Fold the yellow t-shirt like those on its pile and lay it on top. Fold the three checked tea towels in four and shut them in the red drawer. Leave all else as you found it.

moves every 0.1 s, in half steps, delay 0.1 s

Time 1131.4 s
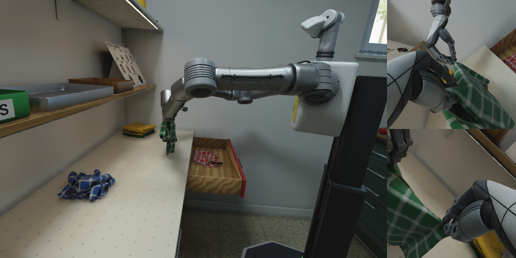C515 R466571585483599499404483480000t518544633i525559636m506556635r489552632e586535605 L466571539486592537500537407000t518451632i525437633m506441638r489440632e505506423

R482498504498522505500t500509497 L440496508492518506500
R486498502498522505500t500509497 L449496508494518505500
R491498500498520505500t500509497 L463494506494516505500
R497500499498518505500t500509497 L479498503492514506500
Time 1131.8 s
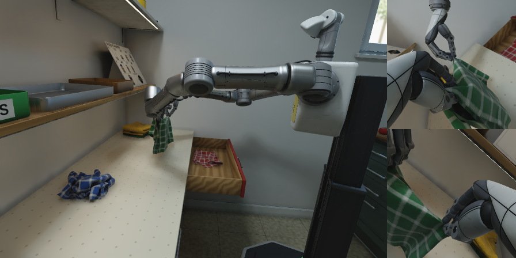C515 R462571586481598499402481497000t518544633i525559636m506556635r489552632e584538601 L452571541488594533486532406000t518451632i525437633m506441638r489440632e504506437

R506512499498512505500t500509497 L500512500494510507500
R517528499501504506500t500509497e513524500 L515528500497504508500
R526546499501500508500t500509497 L525546497499498507500
R531556501501500508500t500509497 L531556497499498507500
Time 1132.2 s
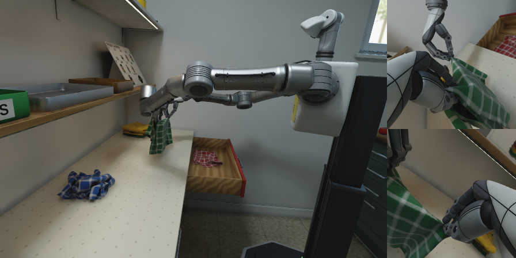C515 R462574585477597500403477506000t518544633i525559636m506556635r489552632e586542600 L450574542487594531477527407000t518451632i525437633m506441638r489440632e505508443

R533560500501500506500t500509497 L532556498500500509500
R532554498499500507500t500509497 L534554498500500509500
R534546498499500507500t500509497 L534548498501500506500
R535544499501500506500t500509497 L536544497501500506500
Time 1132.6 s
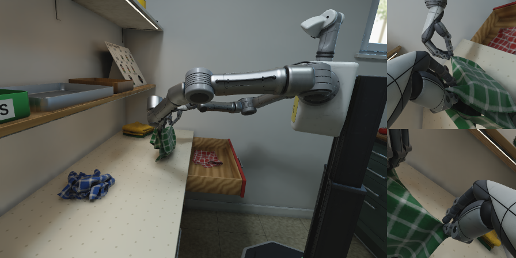C515 R468587586471596500404471506000t518544633i525559636m506556635r489552632e594553601 L456587542481593530476525406000t518451632i525437633m506441638r489440632e505514439

R537544499501500506500t500509497 L538542496501500506500
R538544500501500506500t500508497 L539542498501500506500
R538542500501500506500t500509497 L537542499501500506500
R538542500500500504500t500509497 L537542499500500504500
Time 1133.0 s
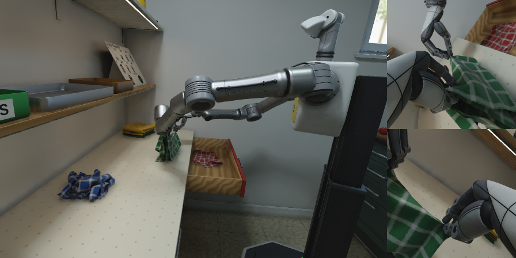C515 R475596585467594501406467506000t518544633i525559636m506556635r489552632e603562600 L463596542477592531475525406000t518451632i525437633m506441638r489440632e506520435

R537544499t500509497 L537542499
R537542499499500503500t500509497 L539542498499500503500
R537542499t500509497 L538542496
R537540499501500502500t500509497 L537538499501500502500
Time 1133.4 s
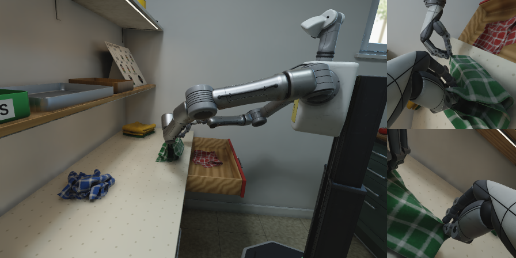C515 R483606586464593500407464506000t518544633i525559636m506556635r489552632e612570599 L471606542474592530474524406000t518451632i525437633m506441638r489440632e507528432

R535536499502500504500t500509497e529520496 L535536499502500504500
R530532499t500508497e525516497 L532532498
R524524500t500508497e517514494 L523522498
R517516499t500509497 L517514499
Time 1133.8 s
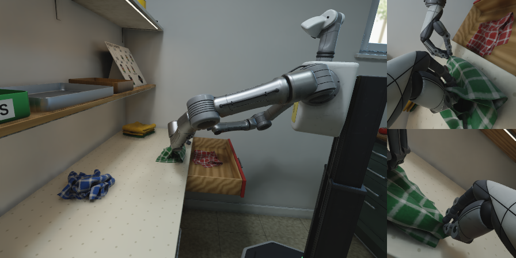C515 R490614586463593501407463506000t518544633i525559636m506556635r489552632e619575598 L478614542473591531474524406000t518451632i525437633m506441638r489440632e510535430

R510508498t500509497 L510508498
Rt500509497 L505502498
R502498499t500509497
Rt500509497
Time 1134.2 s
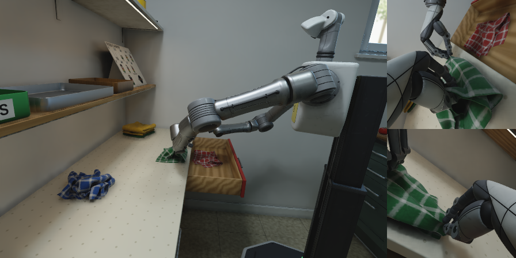C515 R492617585463593501407463506000t518544633i525559636m506556635r489552632e622577597 L480617542473591531474524406000t518451632i525437633m506441638r489440632e510537430

R503498501t500509497
R509500500t500509497 L508500499
R515502500t500509497 L514502498
R522504501t500509497 L523504498
R529506500499498498500t500508497 L528506498499500498500
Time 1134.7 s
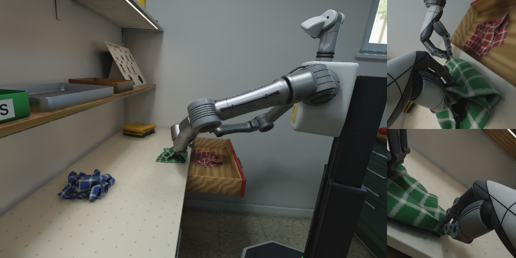C515 R493617586463593501407463506000t518544633i525559636m506556635r489552632e623577597 L481617542473591531474524406000t518451632i525437633m506441638r489440632e511538430

R533508500498498496500t500509497 L532508498498502496500
R535512499t500509497 L534510498
R535512499501500497500t500509497 L536512497499500498500
R535510499500500496500t500509497 L536512497501500497500
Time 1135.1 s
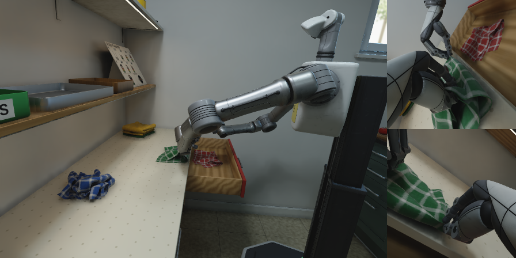C515 R500619586464593500407464505000t518544633i525559636m506556635r489552632e629578599 L488619542474592530474523406000t518451632i525437633m506441638r489440632e511539429

R535512499t500509497 L536512497501500497500
R535514499t500509497 L534514498498500496500
R535514499501500497500t500509497 L534514498
R535514499500500496500t500509497 L534514498501500497500
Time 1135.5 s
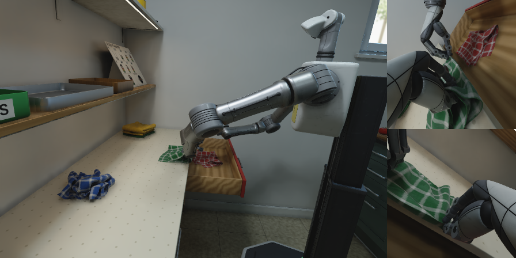C515 R507622586466594500406466506000t518544634i525559636m506556635r489552632e635579599 L495622542476592530475524406000t518451632i525437633m506441638r489440632e512542428

R532514498t500509497 L531514497
R526510499t500509497 L528510498501500497500
R520508500501500497500t500509497 L521508497
R515506500t500509497 L514506498
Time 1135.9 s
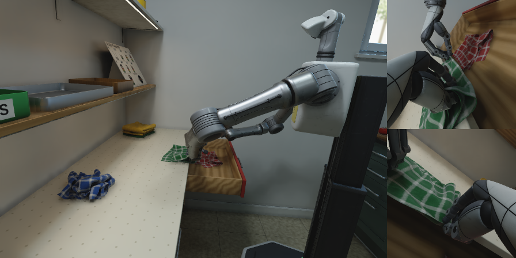C515 R514625586468595500406468506000t518544634i525559636m506556635r489552632e641580599 L502625542478593530475525406000t518451632i525438633m505441637r489440632e514545426

R509504500t500509497 L508506499m500506497
Rt500509497
Rt500509497 Lm500506497
Rt500509497
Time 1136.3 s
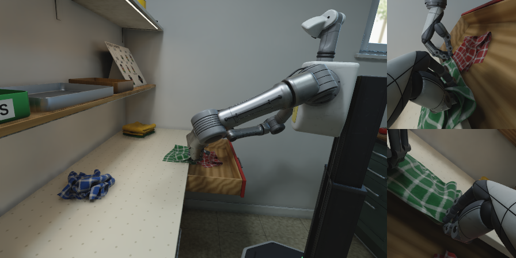C515 R516627586469595500405469505000t518544634i525559636m506556635r489552632e642580600 L504626542478593531475525407000t518451632i525438633m505441637r489440632e514547426

R502498499t500509497 L503502497m501507497
R508498499t500509497 L509502496
R519498498t500509497 L516502497499500498500
R528500498499500498500t500509497 L524504496
R532502498t500509497 L531504497498500496500
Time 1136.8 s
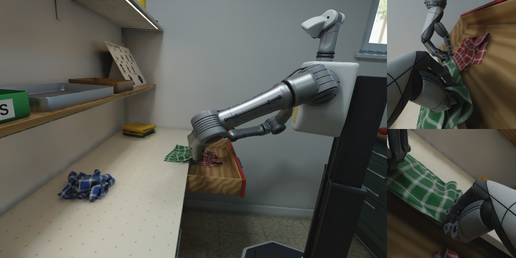C515 R518627585469595500405469506000t518544634i525559636m506556635r489552632e644580600 L506627542479593531475525406000t518451632i525438633m507441637r489440632e515547426

R532504498501500497500t500509497 L534506498
R532506498500500496500t500509497 L530510497499500498500
R526514499500500496500t500509497 L525518497498500496500m499506497
R522522499500500496500t500509497 L521522497498500496500
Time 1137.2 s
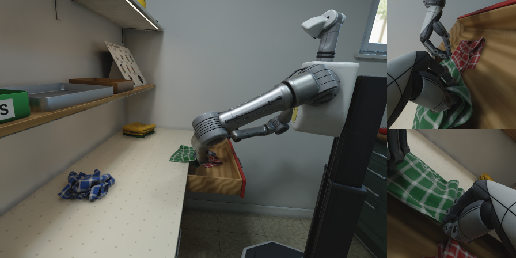C515 R525628585471596500404471506000t518544634i525559636m506556635r489552632e649580600 L513629541481594530476525406000t518451632i525438633m507441637r489440632e516549426

R520530500t500509497 L519530498498500496500
R517536499500500496500t500509497 L519536498500500496500
R517538499t500509497 L516538497500500496500
R519538498500500496500t500509497e503502497 L516538497498500496500
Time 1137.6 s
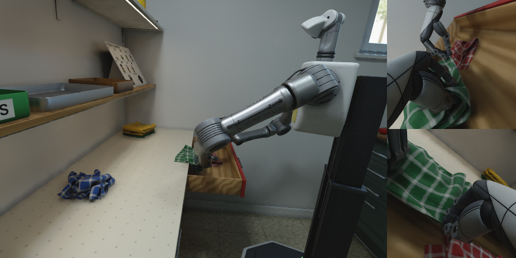C515 R529636586474597500404474506000t518544634i525559636m506556635r489552632e652581599 L517636541484594529477525406000t518451632i525438633m506441637r489440632e518554427

R522534499500500496500t500509497e503500501 L519534498498500496500
R522530501500500496500t500509497e504500500 L523530496498500496500
R524526500499500494500t500509497e506502499 L525526497498500495500
R528524498501500493500t500509497 L528524498498500495500
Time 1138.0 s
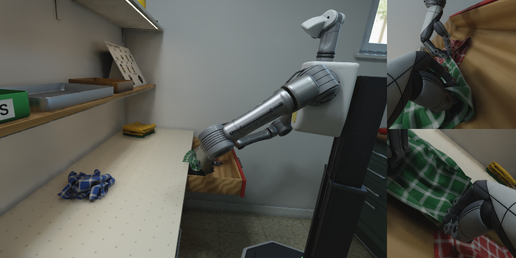C515 R533643586477597500403478506000t518544634i525559636m506556635r489552632e654582598 L521644541487595528477525406000t518451632i525438633m506441637r489440632e522560428

R528522498501500493500t500509497 L525522497499498494500
R523516498t500509497 L523518498
R519512498500500496500t500509497 L521512497498500496500
R515508500t500509497 L514508498
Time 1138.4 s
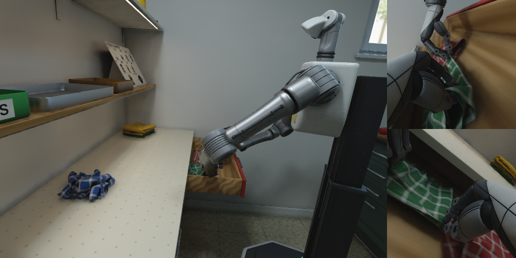C515 R539648585482598500402482506000t518544634i525559636m506556635r489552632e657582597 L527649541491596527479525405000t518451632i525438633m506441637r489440632e525564428

Rt500509497 L508504499
Rt500509497
R502498499t500509497
Rt500509497
Rt500509497
R506498499t500509497 L505498498
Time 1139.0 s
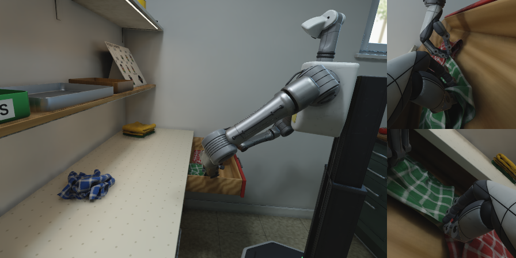C515 R540649585483598500402483506000t518544634i525559636m506556635r489552632e658582597 L528650541492596526479524405000t518452632i525438633m506441637r489440632e526565429

R511500499499498498500t500509497 L512498497499498498500
R517500499501498497500t500509497 L523500496
R522498499501498497500t500509497 L530502497501498497500
R524500500501498497500t500509497 L534502498501498497500
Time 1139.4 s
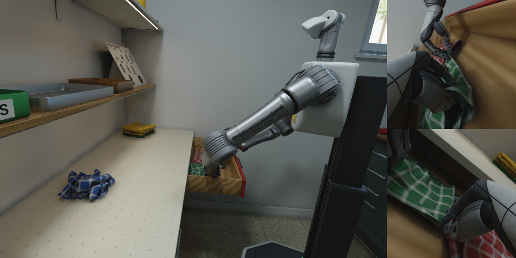C515 R542649585484599500401484505000t518544634i525559636m506556635r489552632e659581598 L531650541492596526480524405000t518452632i525438633m506441637r489440632e526566429

R524500500501498497500t500509497 L536500497499496498500
R524498500500498496500t500509497 L537500499498496496500
R522498501500496496500t500509497 L539500500500496496500
R522498501500496496500t500509497 L540498497500494496500
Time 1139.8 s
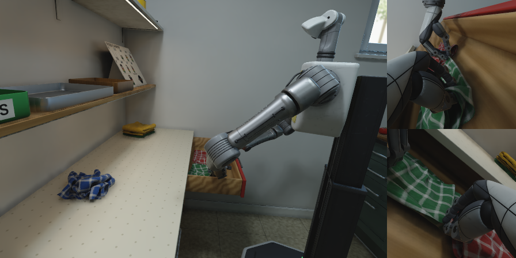C515 R547650586486599500401486504000t518544634i525559636m506556635r489552632e662580600 L538650541494596526483524404000t518451632i525438633m506441637r489440632e529568428

R522498501500496496500t500509497 L542496496500494496500
R515498500t500509497 L530496497501496497500e510510498
R506496499t500509497 L514494498502498499500e504502498
R497492499t500509497 L497488497e493492499
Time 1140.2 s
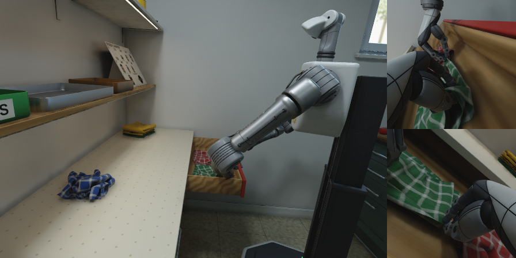C515 R551650586489599500401489501000t518544634i525559636m506556635r489552632e665577602 L546650541496597526488525404000t518451632i525438633m506441637r489440632e532572426

R491486500500502500500t500509497 L486482498501502502500e485484500
R487480500t500509497 L478476499e478474501
R484478499499504503500t500509497 L474472496501504502500e474468501
R481476498t500509497 L470468496501504502500e471466500
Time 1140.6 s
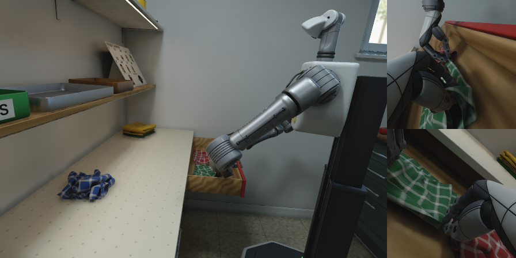C515 R550647586489599500401489502000t518544634i525559635m506556635r489552632e663576603 L544647541495596526487526404000t518452632i525438633m506441637r489440632e529569426

R480474496501502502500t500509497 L468466497501504502500e472464502
R480474496502502504500t500509497 L469466499501504502500e473464503
R481478498502504504500t500509497 L471470498501504502500e477468502
R483480497499504503500t501509497 L472472497502504504500e479472503
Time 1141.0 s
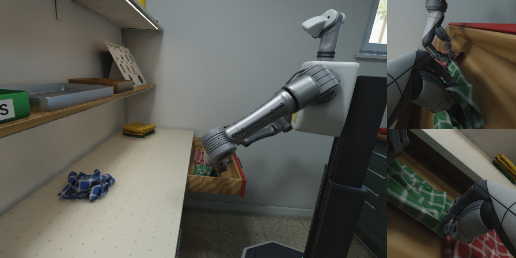C515 R545642586487599500401487504000t518544634i525559635m506556635r489552632e661577603 L537640541494596527484526405000t518452632i525438633m506441637r489440632e523561426

R483478497500502504500t501509497 L472472497502504504500
R481478498500502504500t501509497 L474474496502504504500
R481478498500502504500t501509497 L475474498502504504500
R481480498500502504500t501509497 L473474499502504504500
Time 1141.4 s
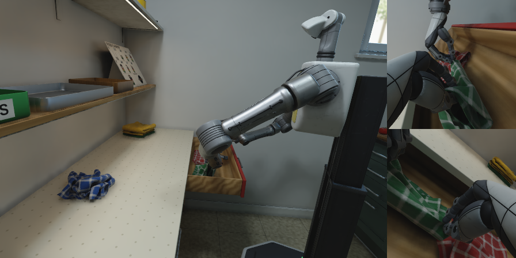C515 R541638586484599500401484507000t518544634i525559635m506556635r489552632e659577603 L531635541493596529480527406000t518451632i525438633m506441637r489440632e519555426

R481482498500502504500t501509497 L471474500502506504500
R479484498500502504500t501509497 L473478499502506504500
R479486498501502506500t501509497 L471482500502504505500
R479488498501504506500t501509497 L471486498500504504500
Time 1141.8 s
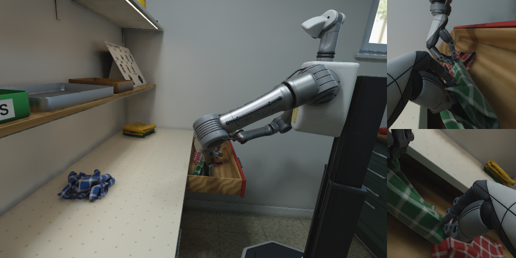C515 R536635585481598500402481508000t518544634i525559635m506556635r489552632e656578602 L524630542491595530476527407000t518451632i525438633m506441637r489440632e516550426

R480488496500504504500t501509497 L469486499500504504500
R480490496500504504500t501509497 L470488501500504504500
R481494498t501509497 L473492499499504503500
R487496500501502502500t501509497 L479494498499502503500i498508497
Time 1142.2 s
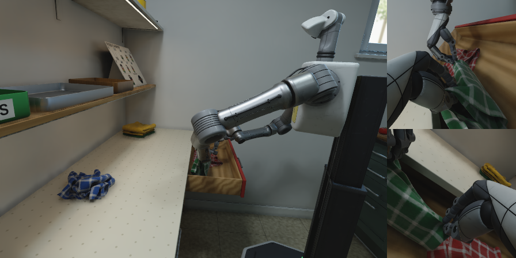C515 R531633585477597500403477511000t518544634i525559635m506556635r489552632e653580600 L517627542489595531472527408000t518451632i525438633m506441637r489440632e514546427

R492496497501502502500t501509497 L486496498
R497496497t501509497
Rt501509497 Li499508497
Rt501509497 L501498497
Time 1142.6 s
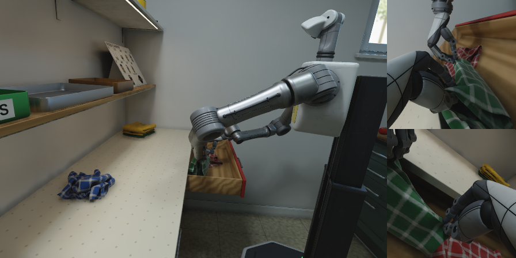C515 R529632585476597501404476512000t518544634i525559635m506556635r489552632e652581599 L514627542488595530471526408000t518452632i525438633m506441637r489440632e513545428

Rt501509497
Rt501509497
Rt501509497
Rt501509497
Rt501509497
Rt501509497
R504500500t501509497 L504498498
R511502499t501509497 L508502499
R515504500t501509497 L514506498
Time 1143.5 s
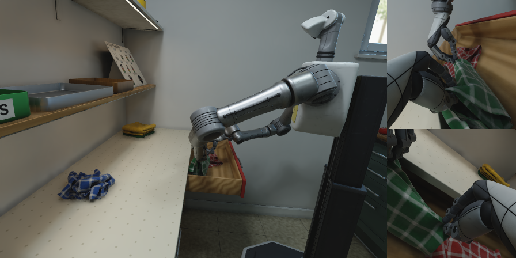C515 R529632585476597501404476512000t518544634i525559635m506556635r489552632e652581599 L514627542488595530471526408000t518452632i525438633m506441637r489440632e513545428

R520506500500498500500t501509497 L521508497
R522508501499498498500t501509497 L523510498
R524512500t501509497 L524514500499498498500
R524514500501500497500t501509497 L523516498
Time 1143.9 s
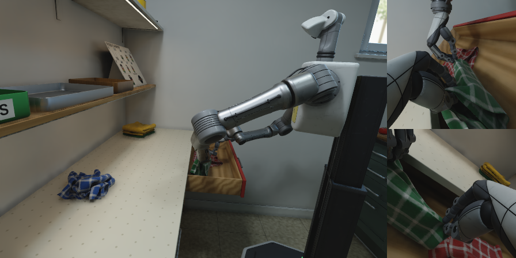C515 R534634585477597500403477511000t518544634i525559636m506556635r489552632e655581599 L518629542488595530471526408000t518452632i525438633m506441637r489440632e515547427

R524514500t501509497 L523518496499500498500
R523516498501500497500t501509497 L521520497499500498500
R521516497t501509497 L518520496499500498500
R519516498501500497500t501509497 L518522496499500498500
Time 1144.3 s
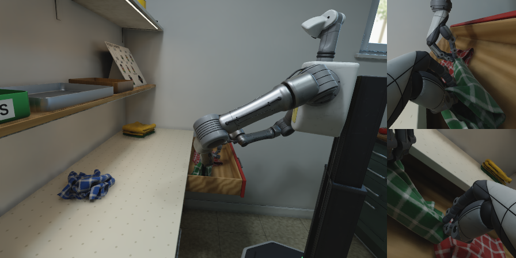C515 R538638585479598501403479511000t518544634i525559636m506556635r489552632e659582598 L523634542490595529473526407000t518452632i525438633m506441637r489440632e517551428

R519516498500500496500t501509497e503494507 L519522498499500498500
R519516498t501509497e503492507 L519522498499500498500
R518516501501498497500t501509497e505496502 L516522497498498496500
R519518498500498496500t501509497e504500500 L516522497
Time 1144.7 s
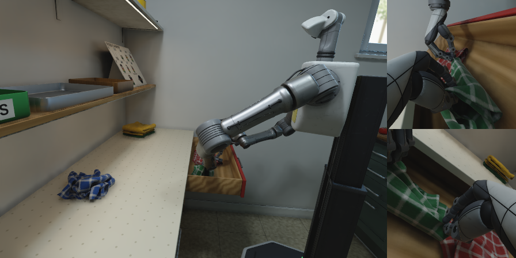C515 R542642585481598501403481511000t518544634i525559636m506556635r489552632e661581598 L527639542492595529473525407000t518452632i525438633m506441637r489440632e519556428

R519516498500498496500t501509497 L518522496497498497500
R517516499t501509497 L518522496
R515516500500498496500t501509497 L516522497498498496500
R515516500t501509497 L516524497498498496500
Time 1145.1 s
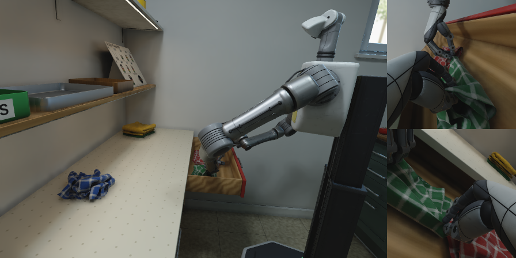C515 R546646585483599500402483510000t518544634i525559636m506556635r489552632e664581597 L531644542493596527475524406000t518452632i525438633m506441637r489440632e522559429

R515516500500500496500t501509497 L514522498498498496500
R515516500501500493500t501509497 L514522498498498495500
R513512499501500493500t501509497 L510520498498498495500
R508510499499500494500t501509497 L507516497498498495500
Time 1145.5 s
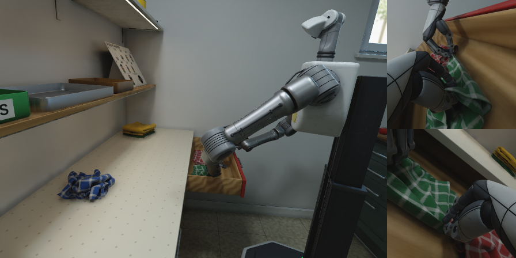C515 R549650585488599501401488509000t518544634i525559636m506556635r489552632e664581598 L534650542497597525477524406000t518452632i525438633m506441637r489440632e525563431

R506508499499500494500t501509497 L507510497498498495500
Rt501509497 L505506498
R502498499t501509497
Rt501509497
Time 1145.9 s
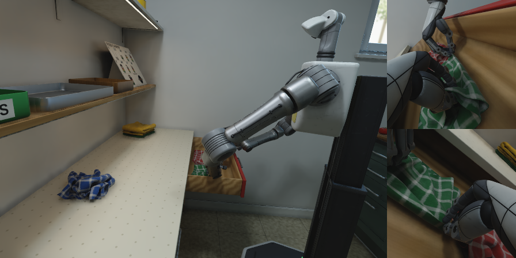C515 R550652585491600500401491510000t518544634i525559636m506556635r489552632e663581598 L535652542499597524479523405000t518452632i525438633m506441637r489440632e526565432

Rt501509497
Rt501509497
Rt501509497
Rt500507498i499493498m500497499r500501500 L499498498t498512502i500499502m501494498r500496500
Rt499499499i499500499m500504499r500508501 L497498499t497518502i500494503m501490497r500492500
Rt498489500i500510500m501513500r500514500 L497496499t496523502i499490503m501485498r500491499
Rt497484501i500515500m500513500r500517500 L498494501t498515501i499489501m500487500r500490500
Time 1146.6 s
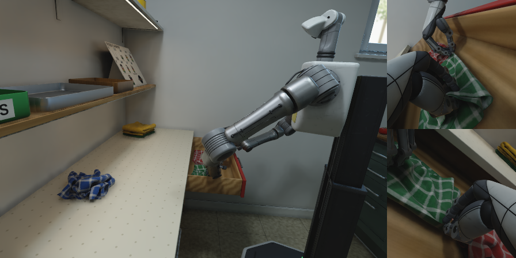C515 R550652585491600500401491510000t517543633i525559635m506558635r489556632e663581599 L534652542499597524479523405014t516465634i525434636m506434634r489435632e526565432

Ri500514501m500513501 L496494502t499509500i500490500m500490501r500489500
Ri500507500r500509500 L496496502t499506499i500490499m500492501r500488500
R501496497 L497496499t499508499i500490499m500491500r500488500
L499496498t499508499i500491499m500492500r500491500
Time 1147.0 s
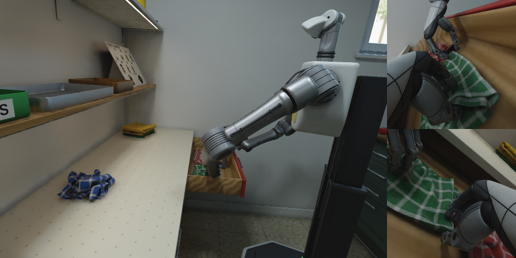C515 R550651585491600500401491510029t515528635i525574636m506573636r489572632e663581599 L533652542499597524479523405041t514478634i525421636m507420635r489421631e525564433

Lt499505500
hold
hold
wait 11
R502492499 L497492499t500502500i500498500m500498500r500497500
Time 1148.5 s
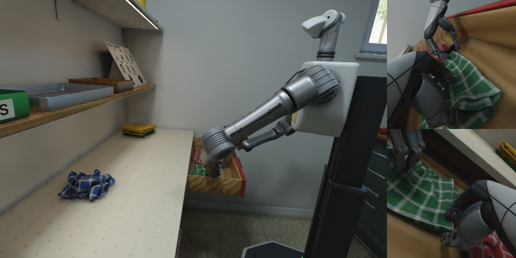C515 R550651585491600500401491510030t515528635i525574635m506574636r489574632e663580599 L533651542499597524479523405054t513484634i525414635m507414635r489414631e525564433

R502484499 L493484499t499506500i500495500m500494500r500494500
R502476499 L491476495t499509500i500492500m500491500r500491500
R499470498 L492470493t499508500i500492500m500492500r500492500
R499464498 L491464489
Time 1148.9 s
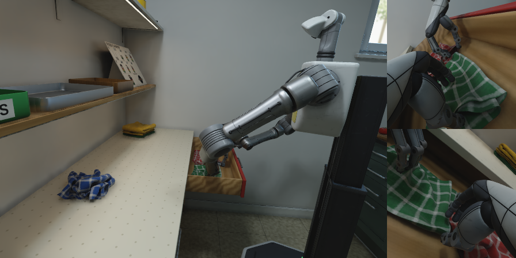C515 R550648585491600500401491510030t515528635i525574635m506574636r489574632e664579600 L532648542499597524479523405068t512491634i525407635m507407635r489406631e523561432

R502462499 L492462486
R501462497 L493464484499498498500
R498464496 L493466479497496499500
R497466499 L495466478497496499500
